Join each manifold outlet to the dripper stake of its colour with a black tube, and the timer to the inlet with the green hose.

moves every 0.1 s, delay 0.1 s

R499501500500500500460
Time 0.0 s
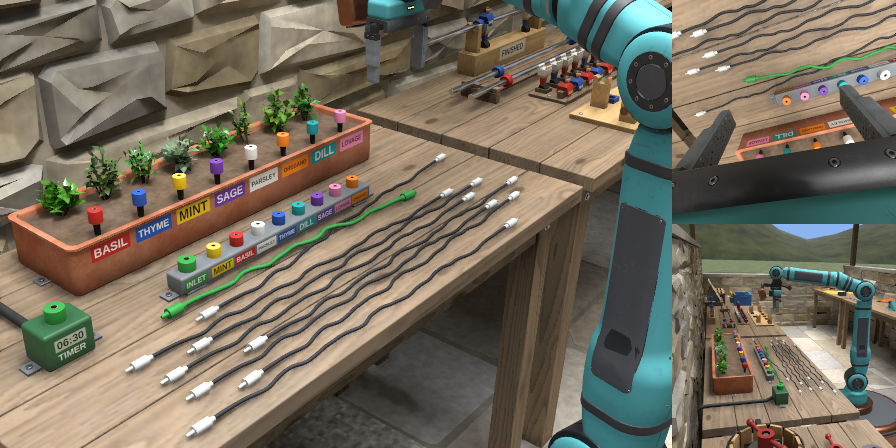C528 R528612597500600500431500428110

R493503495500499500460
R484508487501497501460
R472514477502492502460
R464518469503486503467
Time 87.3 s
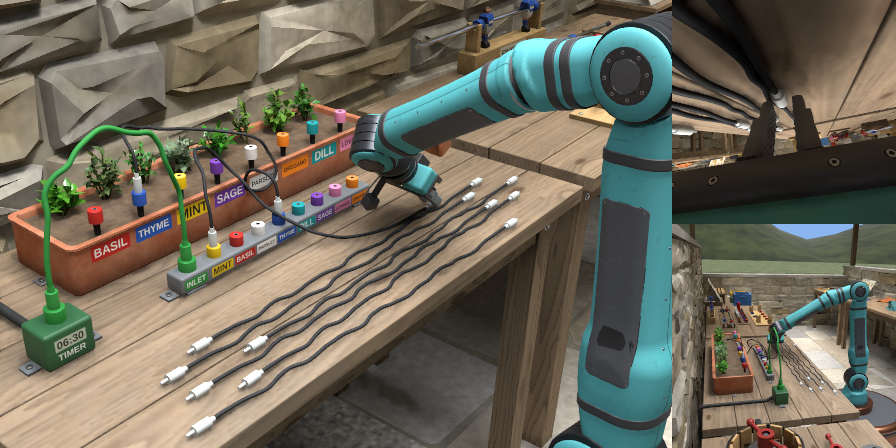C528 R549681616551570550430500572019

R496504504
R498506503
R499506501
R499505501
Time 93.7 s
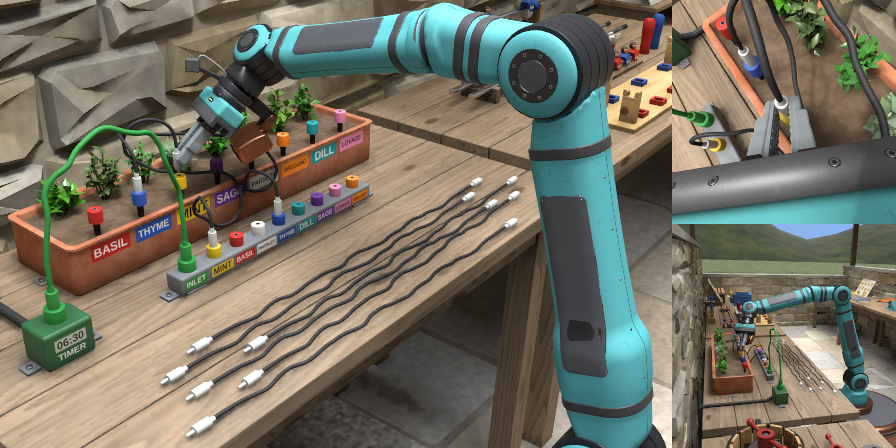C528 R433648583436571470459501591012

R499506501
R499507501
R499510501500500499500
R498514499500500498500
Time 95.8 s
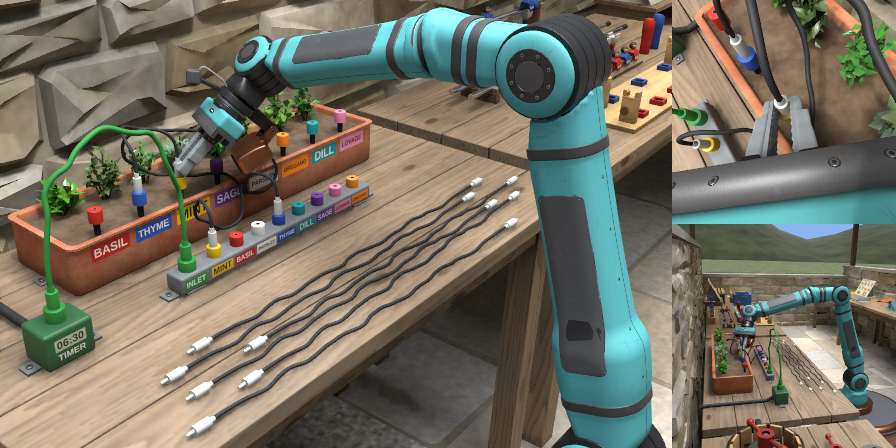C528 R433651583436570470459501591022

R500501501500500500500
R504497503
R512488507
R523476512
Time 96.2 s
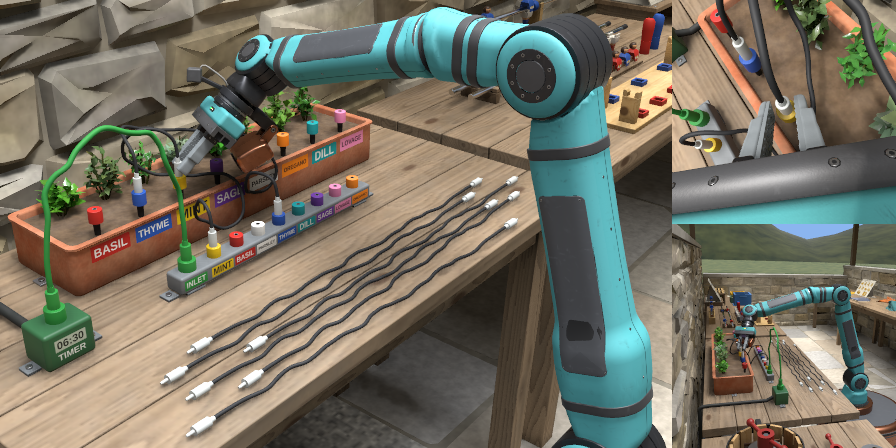C528 R434650584435570470459501591022

R532466516501500498500
R538459518502499495500
R540454519504497491500
R540452520506496488500
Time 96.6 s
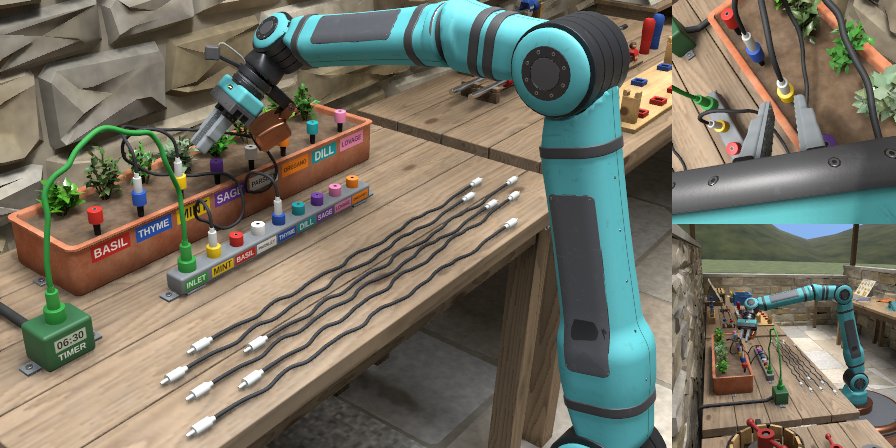C528 R445638589438572471459501591022

R539450520507495485500
R540449519508495484500
R541449518508495483500
R545455519509495484500
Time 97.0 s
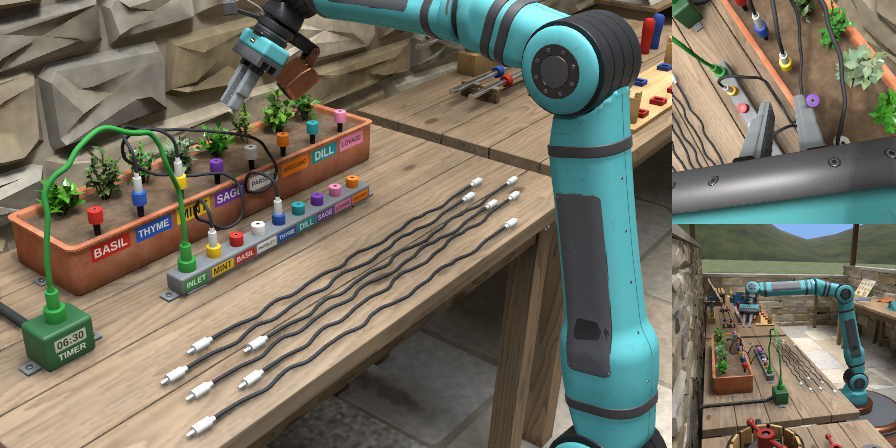C528 R459621595452584474454501589022

R551463521509495483500
R558474524510494483500
R563483526510494483500
R565491527510494483500
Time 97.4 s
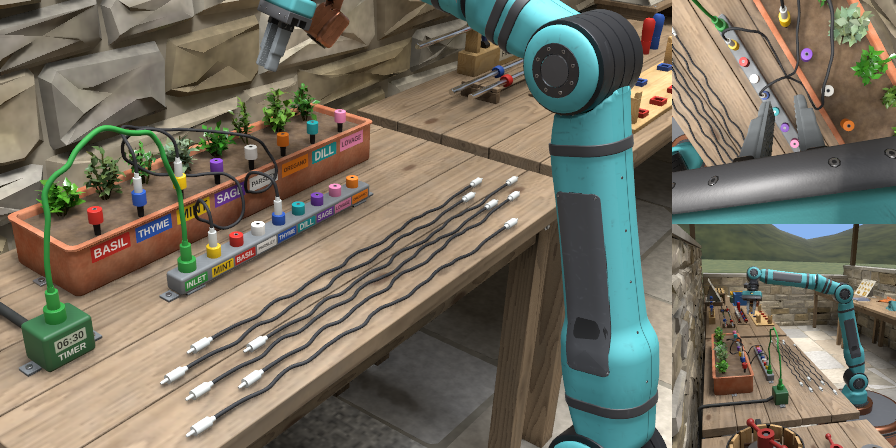C528 R477609602470594482449501586022

R566497528511495483500
R566504528511495483500
R567510528511494483500
R566517527511494483500
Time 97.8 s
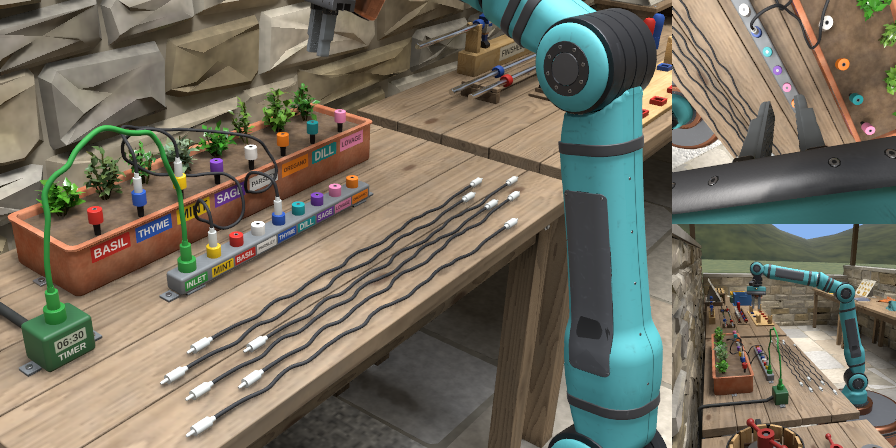C528 R499607611489599492444500583022

R564522527512494483500
R562527525513494484500
R559532525513494484500
R557536524513494484500
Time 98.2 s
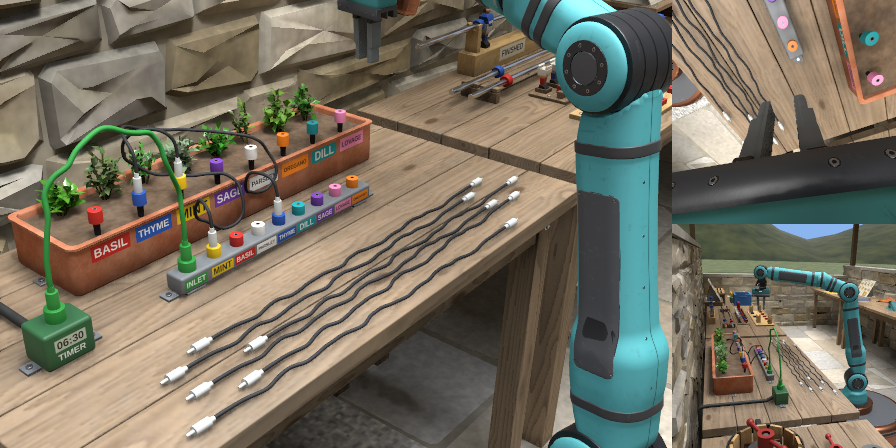C528 R521615620508600506438500579022

R555540523513495484500
R554542522513495485500
R552543522513494486500
R552543522513494486500
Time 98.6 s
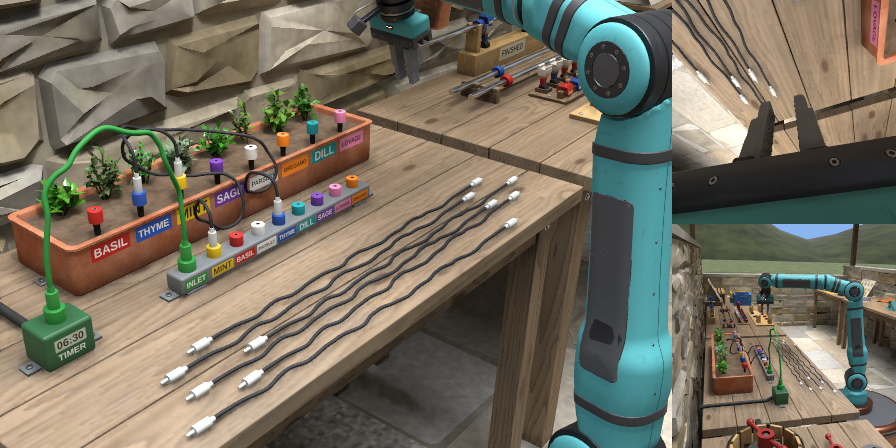C528 R540627628524595521434500575022

R551543522513494486500
R550544521514494486500
R548546520514494486500
R545548518514494487500
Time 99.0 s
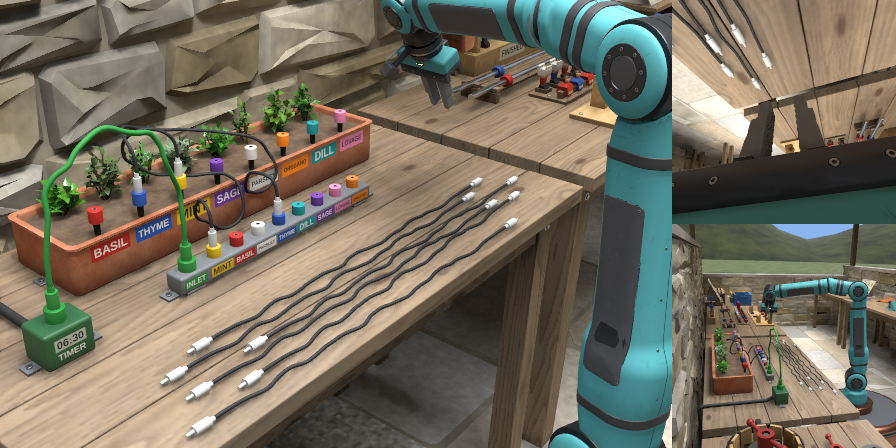C528 R558641635536586537429500570022

R541552517513495487500
R534554514511495489500
R524554511509496492500
R514550506506498495500
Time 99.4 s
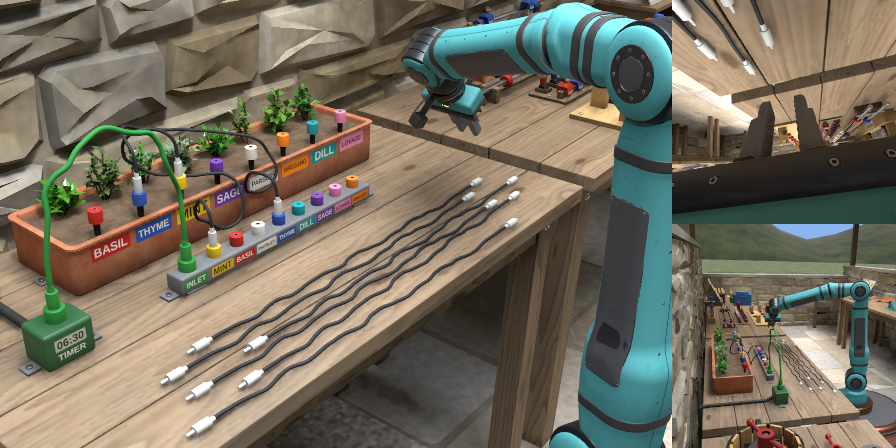C528 R572658640545574551425500566022

R505542503
R501530501
hold
hold
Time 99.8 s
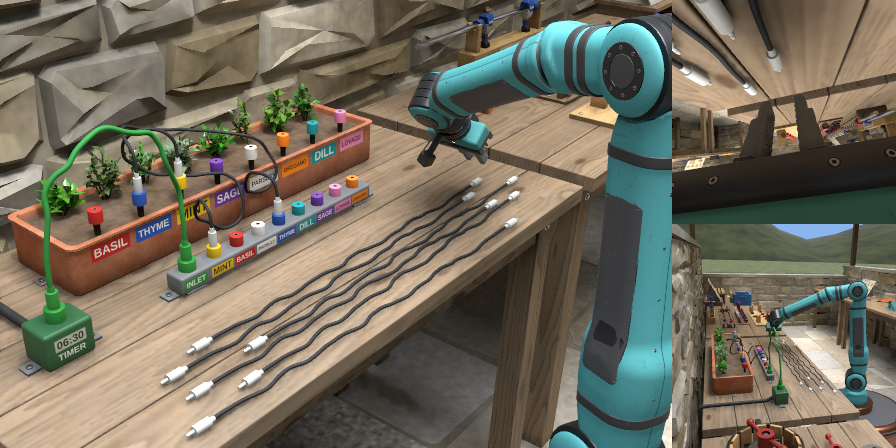C528 R575671642546570554424500565022

hold
hold
R499509500500499500500
R499517500499499500500
R499523500499498500500
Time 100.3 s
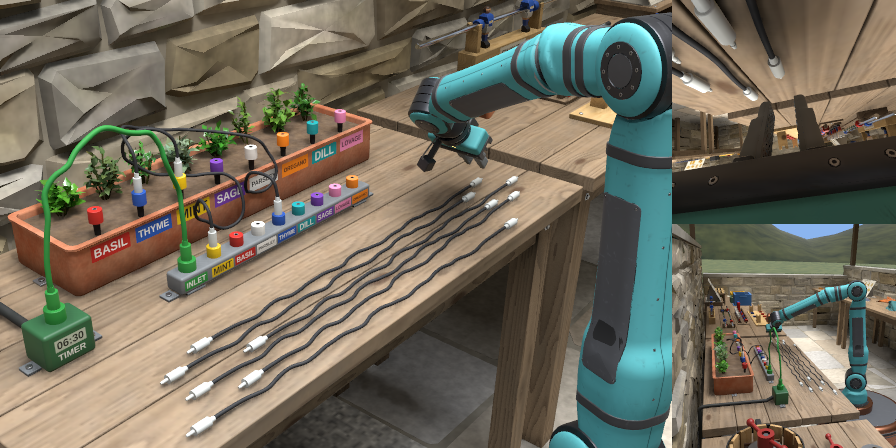C528 R575673641546570554424500565022

R499522500
R499521499
R499518499
R499514500
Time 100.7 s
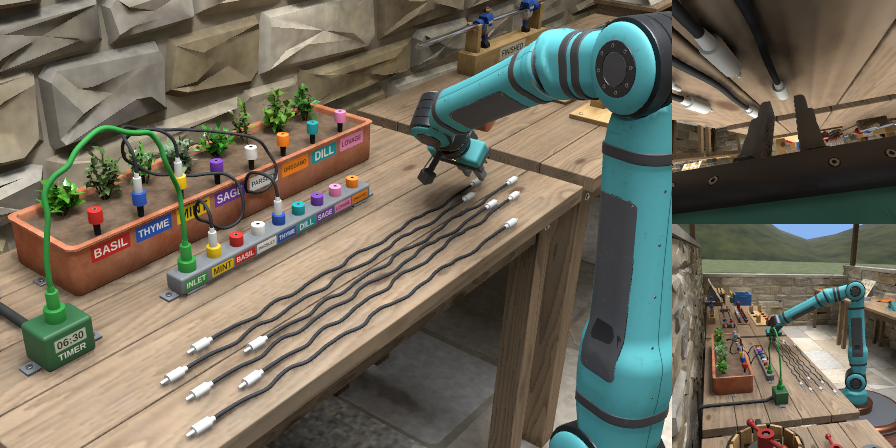C528 R575680641545571554423500564022

R499509500
hold
hold
hold
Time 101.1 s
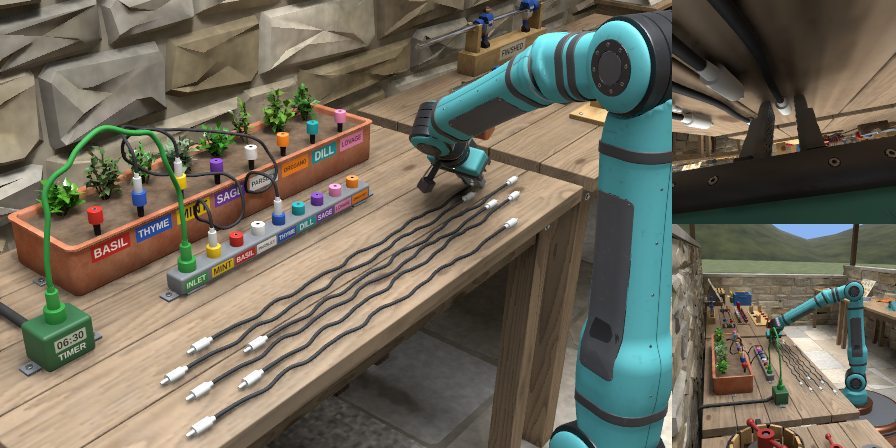C528 R575683641545571554423500564022

R499501501500500500493
hold
hold
R499500500
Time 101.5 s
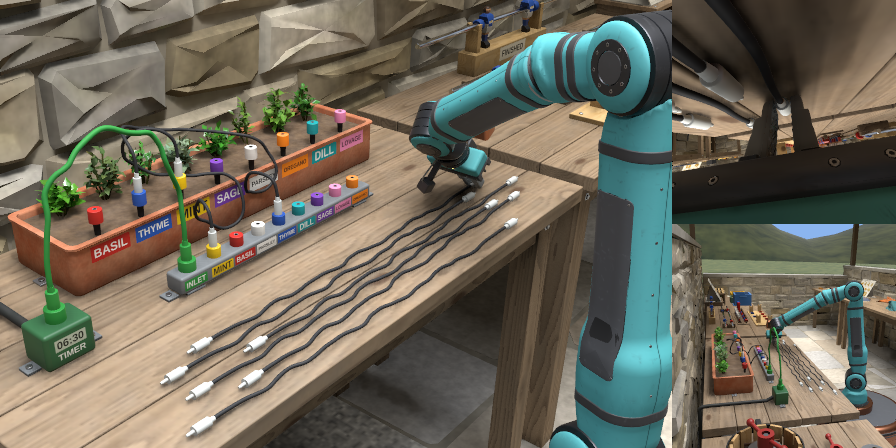C528 R575683641545571554423500564015

R499500500500500500485
hold
hold
hold
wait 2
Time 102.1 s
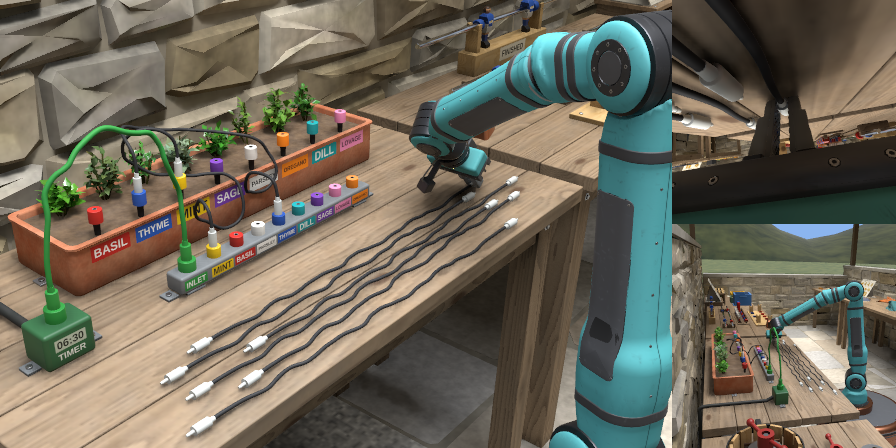C528 R575683641545571554423500564010

R499490500
R498478499499500500500
R494462498496500503500
R490452496493500506500
R484444495489500509500
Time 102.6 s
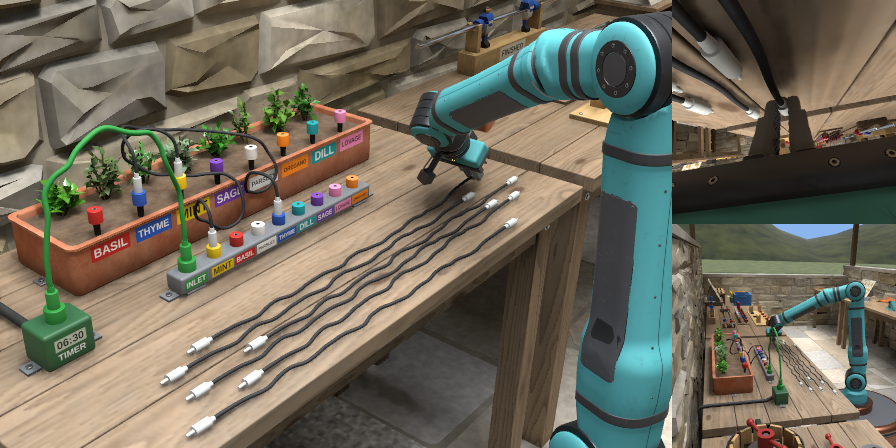C528 R574675641544573553423500564010

R481441493486500512500
R478439492484500513500
R476439492483500514500
R474439491483500514500
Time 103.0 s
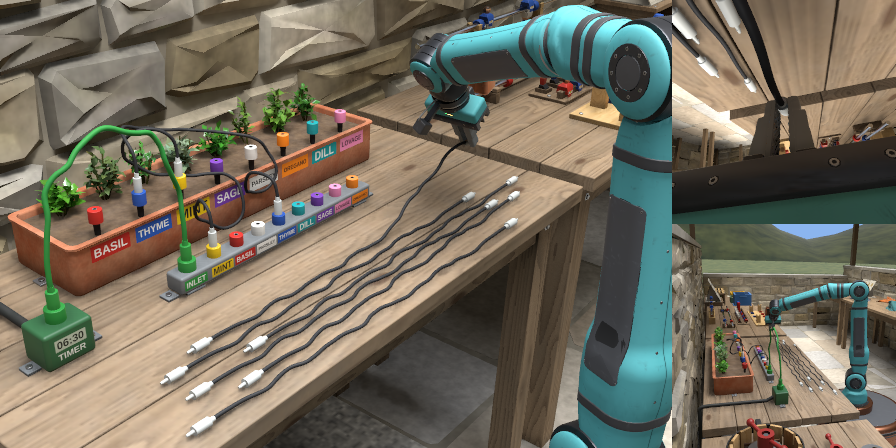C528 R568655638533585540423500564010

R472440490482500515500
R469442489482500515500
R464444487482500515500
R457450484482500515500
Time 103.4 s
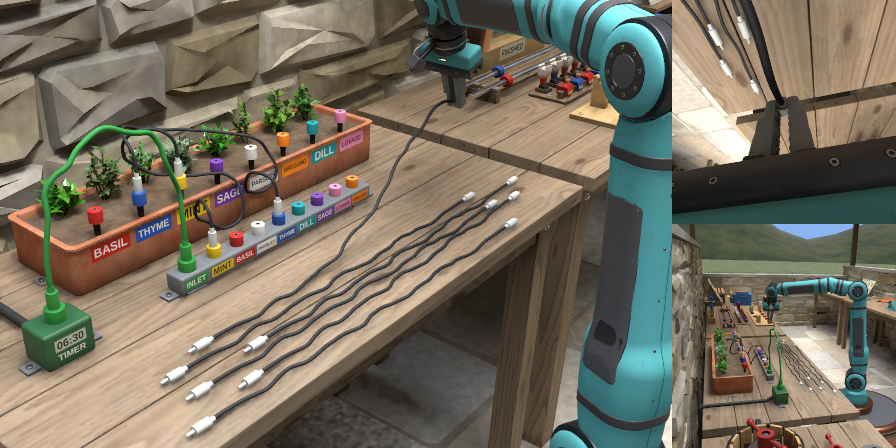C528 R558634635517596521423500564010

R450456481481500515500
R443466479481500515500
R438474477481500515500
R435485475481500515500
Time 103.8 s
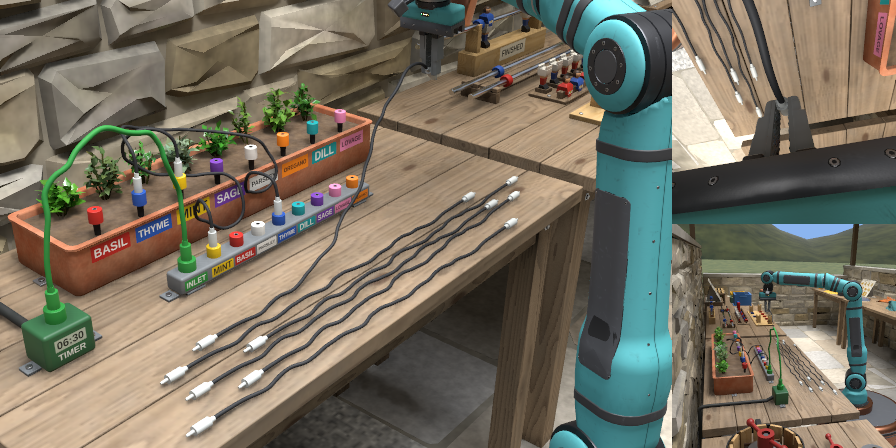C528 R542619628500600501423499564010

R434494474481500516500
R433504474480500516500
R434513475480500516500
R439526478480500515500
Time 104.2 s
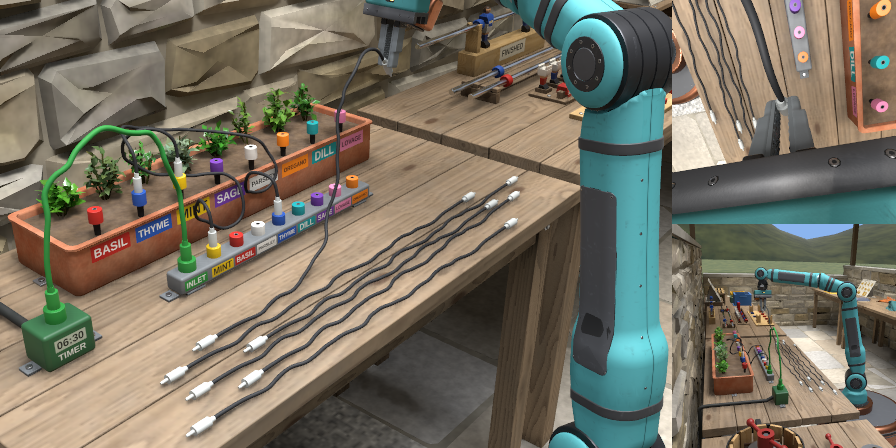C528 R520616619482596479422499563010

R446538480481501515500
R458551485482501515500
R470559489482501514500
R482565494483500513500
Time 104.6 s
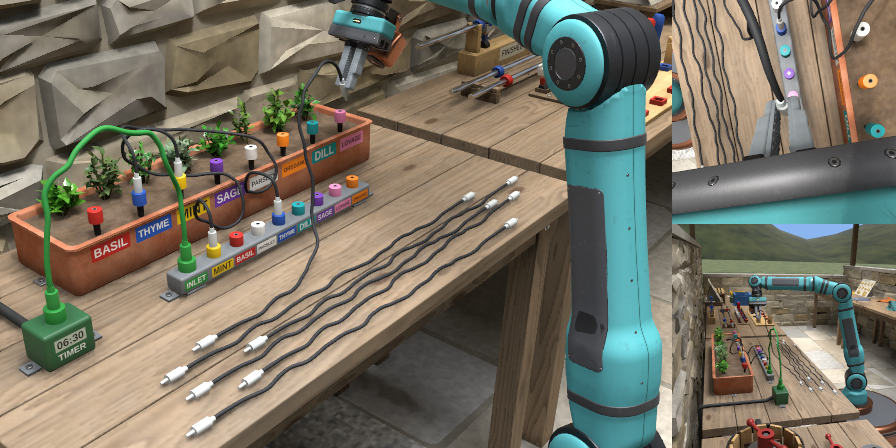C528 R503628613466585459422499563010

R491567498485501512500
R496564500489501509500
R499556500493501505500
R499546500
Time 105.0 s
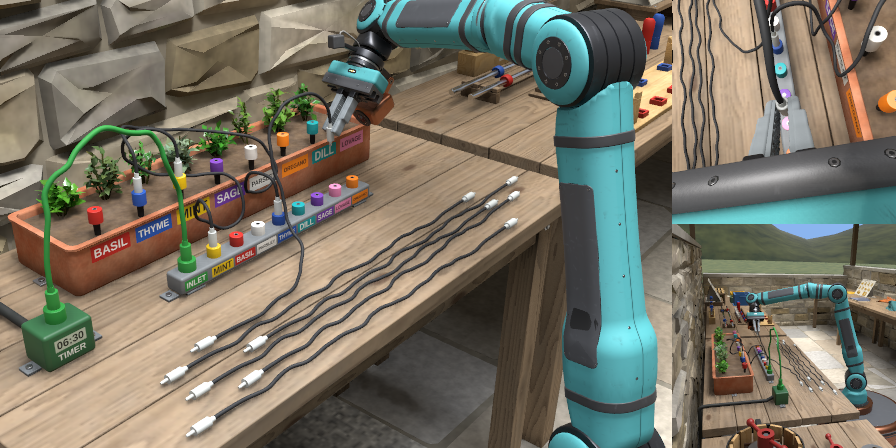C528 R500650612455571446423499564010

R499534500
R499520500
R499510500
hold
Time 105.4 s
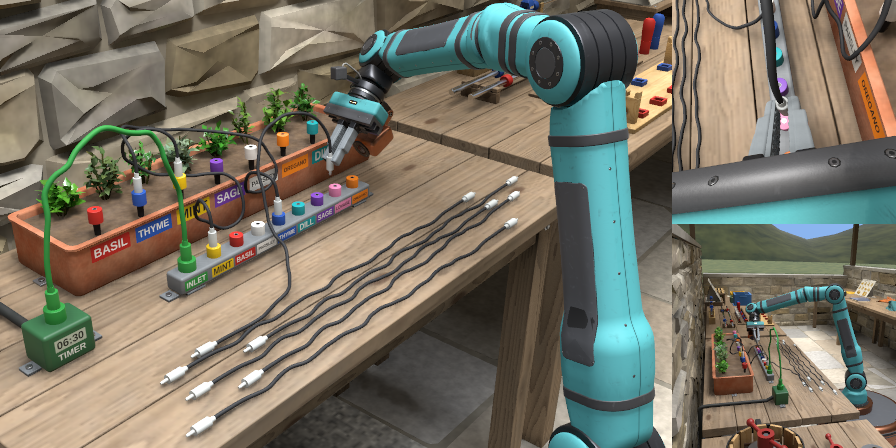C528 R499660611455570445423500564010

hold
hold
hold
hold
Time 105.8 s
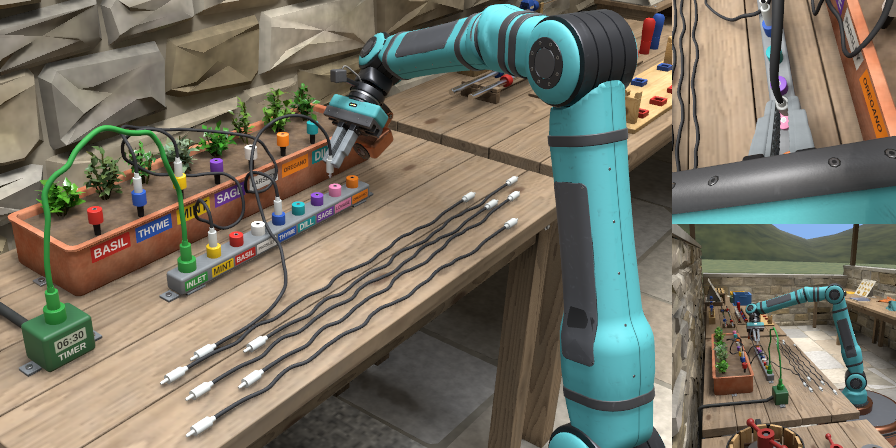C528 R499661611455570445423500564010

hold
hold
hold
hold
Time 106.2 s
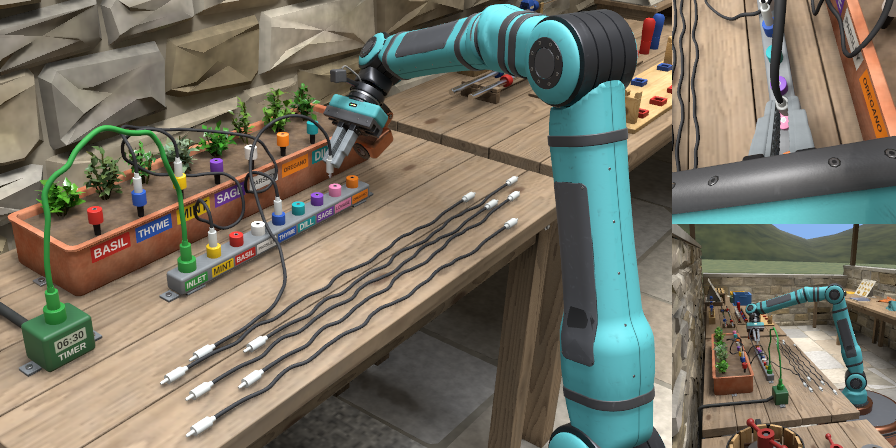C528 R499661612455570445423500564010

hold
hold
hold
hold
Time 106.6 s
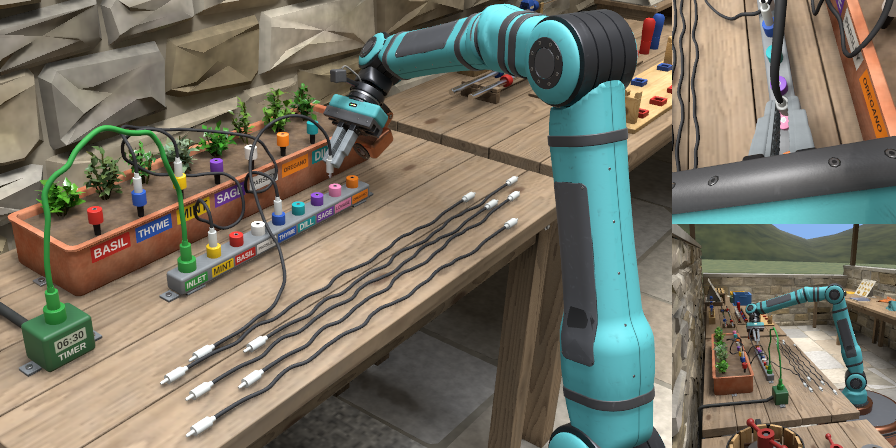C528 R499661612455570445423500564010

hold
hold
hold
hold
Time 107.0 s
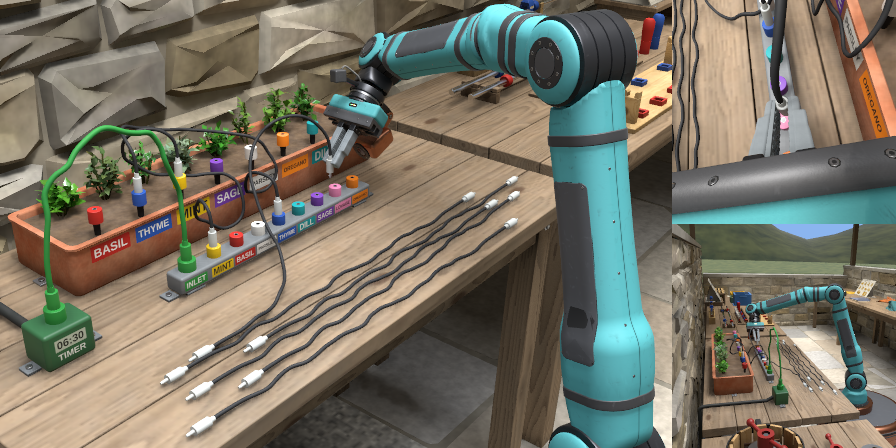C528 R499661612455570445423500564010

hold
hold
R503505500
R506509499499500501500
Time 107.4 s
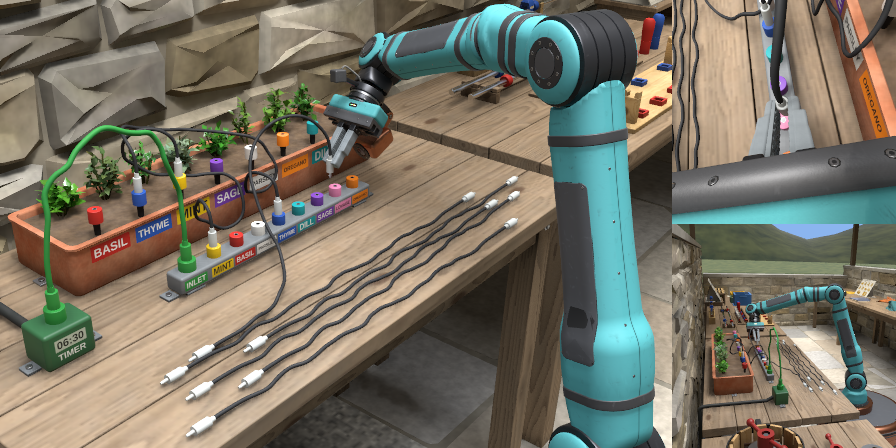C528 R499661612455570445423500564010

R507512499
R505512499
R502510500
R500508500
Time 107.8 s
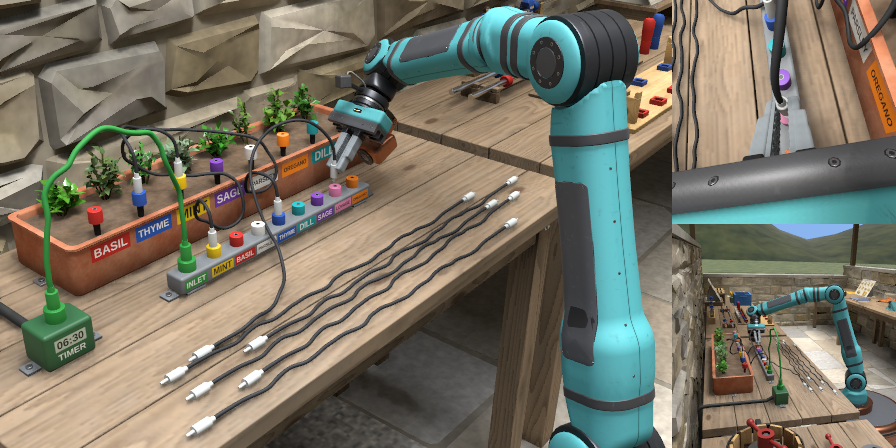C528 R502664611454569445423500564010

R499508500
R498509499501500499500
R498512499502500499500
R497517499503500498500
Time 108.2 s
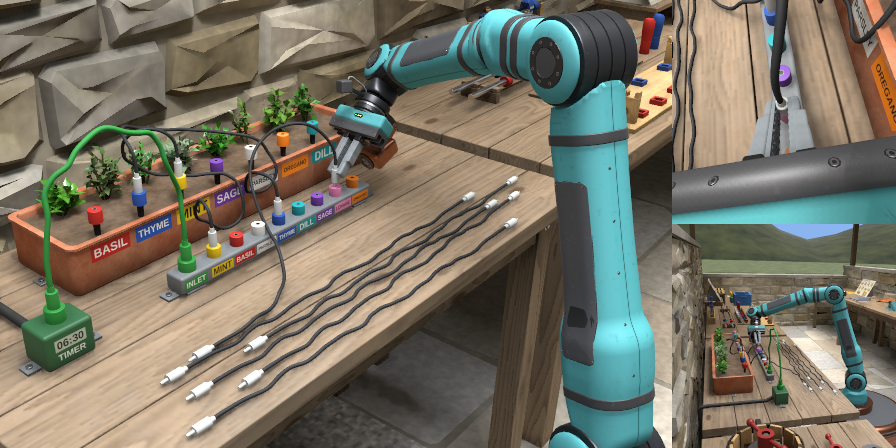C528 R502666611454570445423500564010

R497521498503500497500
R496524498503500497500
R496525497503500496500
R496523497
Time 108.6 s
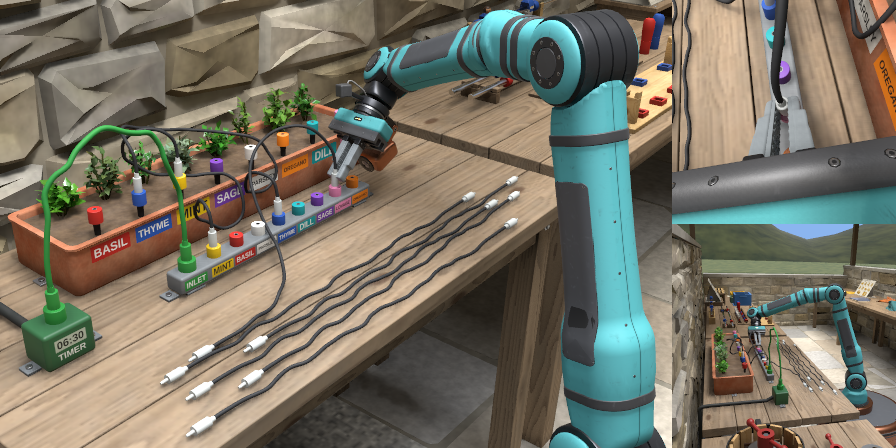C528 R502668611455571446423499564011

hold
R496521497
R498511499500500499500
R499502500498500500500
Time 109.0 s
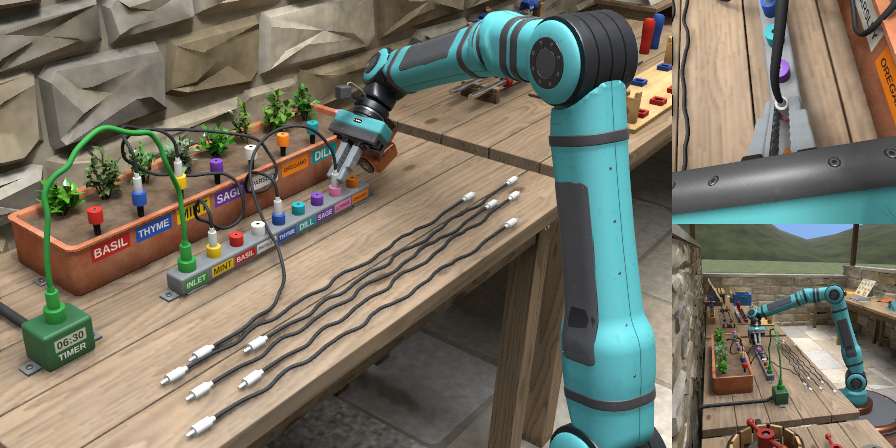C528 R502668611455571446423499564012

R500499501498500501500
R499497501
hold
hold
R499497501500500501510
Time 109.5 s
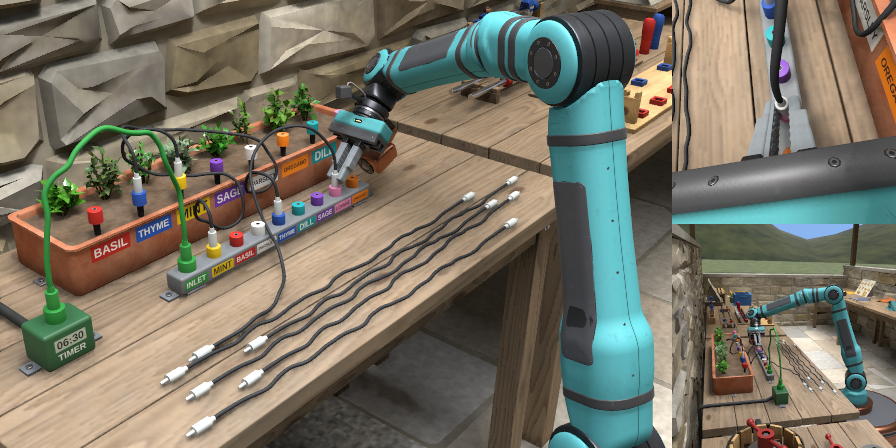C528 R502668611455570445423500563012

hold
hold
hold
R500500501
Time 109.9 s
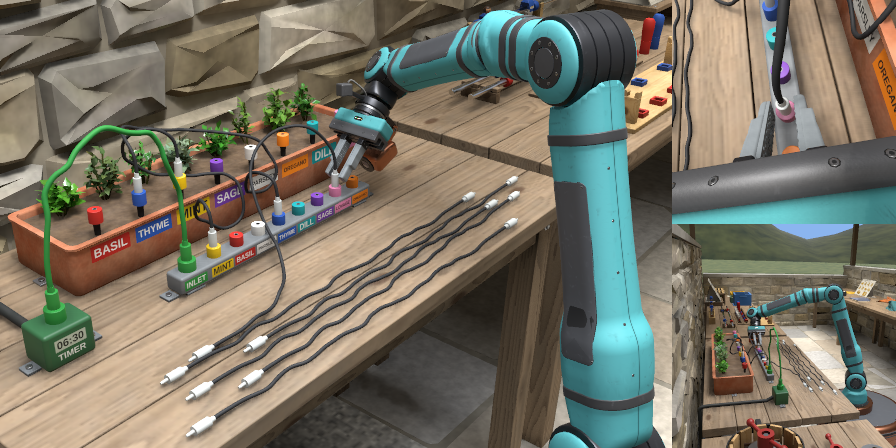C528 R502667611454569445423499563022

R505492507
R512482515
R519469524500499501500
R524459529502497502500
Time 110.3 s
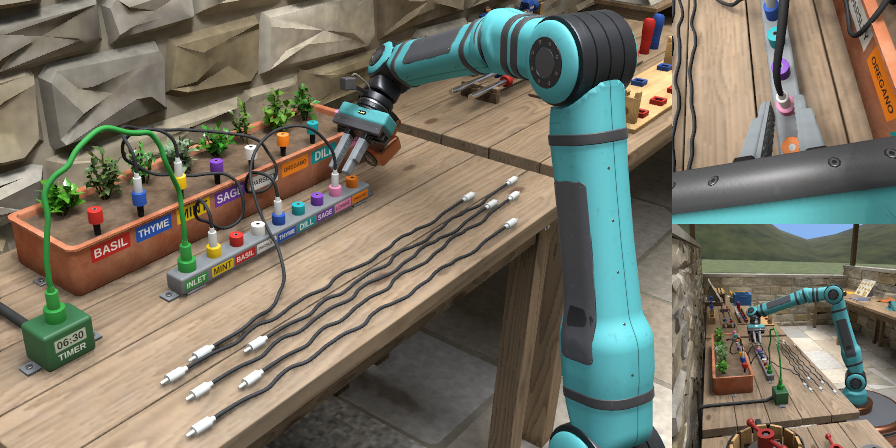C528 R505662615454569445423499563022

R524452528505492506500
R520447522508488509500
R513447513510485512500
R506448504511484513500
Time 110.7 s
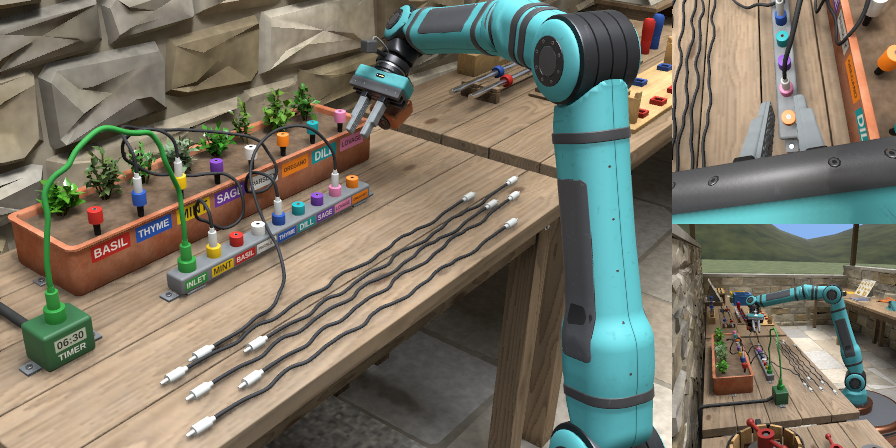C528 R513645624454570445417487554022

R500450494511483513500
R495451486511483513497
R490455479511483513500
R486460474511483514500
